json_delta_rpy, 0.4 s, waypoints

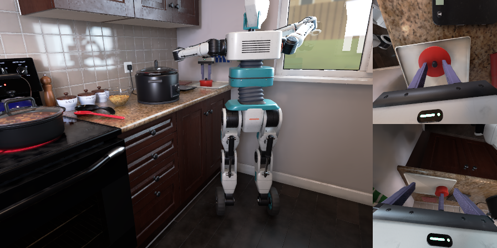R 367 -8 1084, 32 56 -77, -87 50 0, 128. L 446 279 987, 0 0 -100, 50 87 0, 49. Base. Camera -1555 357 1226, 95 5 -31, 4 -100 -3

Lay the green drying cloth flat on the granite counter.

{"right": {"position": {"x": -0.1, "y": -0.2, "z": 0.1}, "grip": 0.69}, "left": {"position": {"x": 5.2, "y": -14.0, "z": 52.1}, "rotation": {"roll": -1.3, "pitch": -6.1, "yaw": -5.1}}}
